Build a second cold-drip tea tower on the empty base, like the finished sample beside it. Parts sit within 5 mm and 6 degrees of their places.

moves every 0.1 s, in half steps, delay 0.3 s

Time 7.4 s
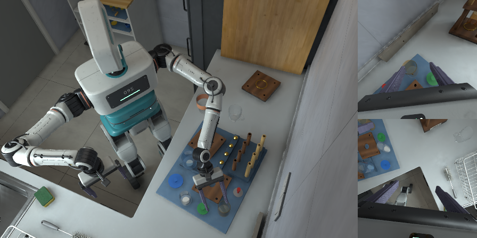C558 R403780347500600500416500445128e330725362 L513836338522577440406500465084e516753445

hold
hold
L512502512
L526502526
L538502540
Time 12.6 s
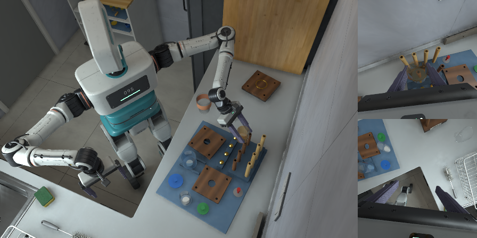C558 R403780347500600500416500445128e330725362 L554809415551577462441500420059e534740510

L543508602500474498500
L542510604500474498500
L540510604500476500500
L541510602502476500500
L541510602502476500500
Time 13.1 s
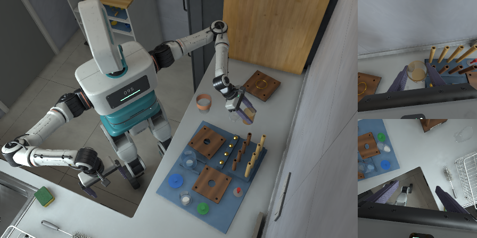C558 R403780347500600500416500445128e330725362 L565811443559577476462500407059e527749532

L540510604500476500500
L540512604500476500500e450530549
L541512602500478498500
L541514602500478498500
L539514601502480500500e459516530
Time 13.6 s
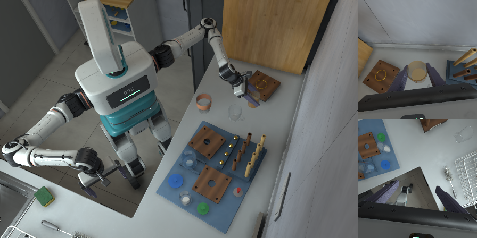C558 R403780347500600500416500445128e330725362 L576814472563577490484500401059e514757550

L537514599502482500500e461514526
L539518599500482500500e464512523
L539522601500482500500e466508521
L537526599500484498500e471508516
L534534592500486498500e478508511
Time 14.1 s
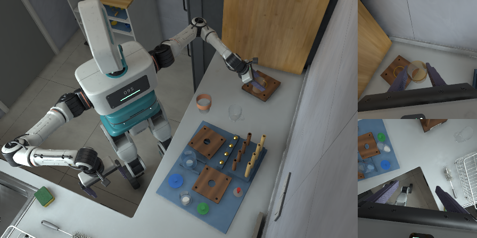C558 R403780347500600500416500445128e330725362 L587819500564577502503500400059e502763559

L530540582500488500500e487506506
L521542556502492500500e496506501
L511540532e500508498
L504524513500498500500e502502498
L502508502e502500498
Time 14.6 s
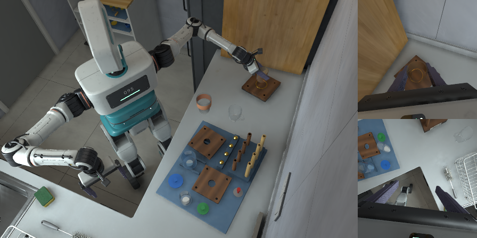C558 R403780347500600500416500445128e330725362 L597828525563577510516500401059e495765563

hold
hold
hold
hold
hold
L502518500500500498500
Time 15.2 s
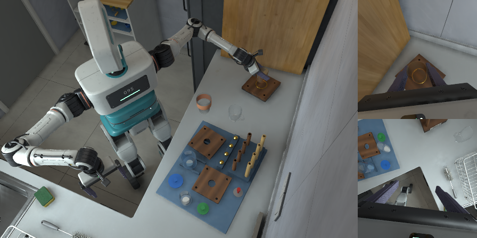C558 R403780347500600500416500445128e330725362 L598832527563577511518500402059e495766562

L506538503499500496500
L508546503499500496500
L506542501e505516493
L504536501500500498500e505516493
L500528500
L498516500
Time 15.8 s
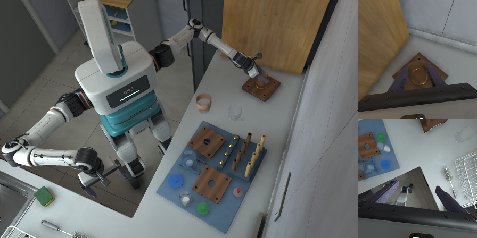C558 R403780347500600500416500445128e330725362 L599840528565576511518500402059e496767562

L498506500
hold
hold
L498506502500500500517
hold
hold
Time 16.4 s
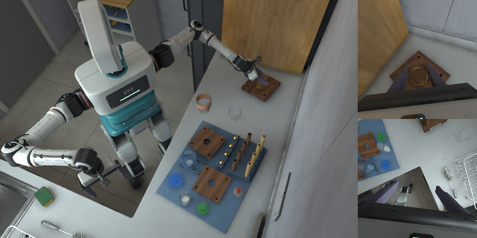C558 R403780347500600500416500445128e330725362 L599845527565575511517500402059e498769560

hold
hold
hold
L494492499
L484480497
L468462495
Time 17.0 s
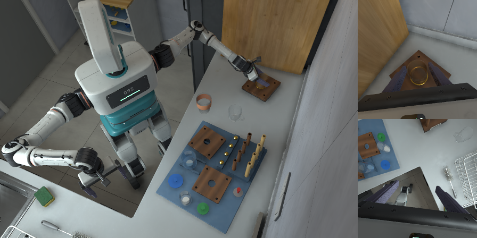C558 R403780347500600500416500445128e330725362 L599845528565575511517500402076e497769560

L453442492e458496524
L446434485500502502466e456494523
L444434473500506502500e460490520
L447444449499514504500e475484514
L451456423499522506500e497482506
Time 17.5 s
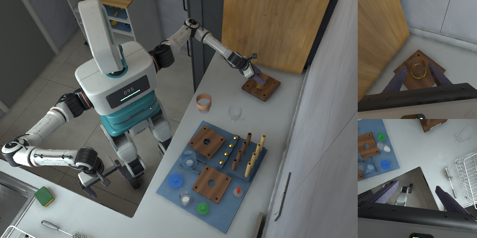C558 R403780347500600500416500445128e330725362 L591835526565575511517499402076e491768564

L457468404499528508500e517484497
L462476395501534508500e530490489
L466480393501536508500e537490486
L468484396500536510500e543484483
L469488400502536511500e548482479
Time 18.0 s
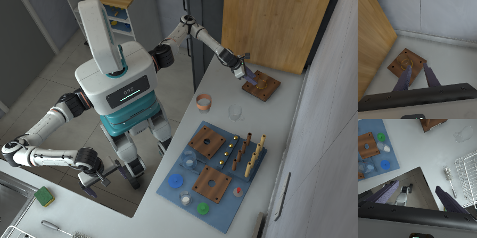C558 R403780347500600500416500445128e330725362 L577822507562578498498499400042e487764567

L469490402502538511500e551484472
L471490404503538509500e552486468
L473490405503536509500e554486464
L471490400503536509500e560484455
L472490398505536509500e563482447
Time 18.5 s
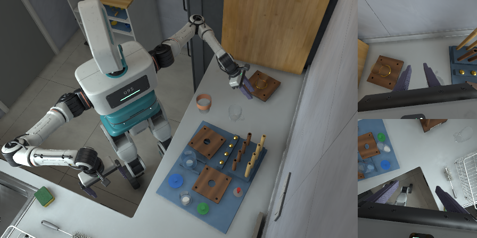C558 R403780347500600500416500445128e330725362 L568819479551584480464500407042e500760561

L472492396505536507500
L472496394505536507500
L472502394505532507500
L476508397503528505500
L484516412504522503500
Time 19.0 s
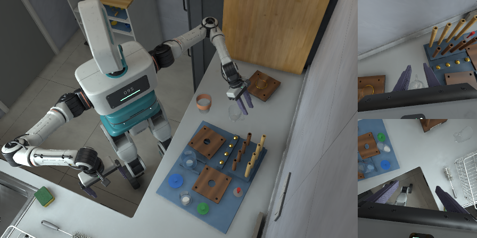C558 R403780347500600500416500445128e330725362 L561816451536588469435500424042e517755547

L493526440502514502500
L499524465500508500500
L500512486500504500500
L500504498
hold
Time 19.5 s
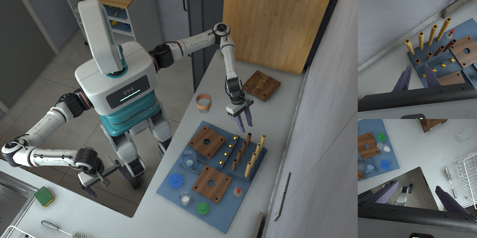C558 R403780347500600500416500445128e330725362 L556821429526591466420500439042e530748526

hold
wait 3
L505516495
L510534487
L517552480
L522562477
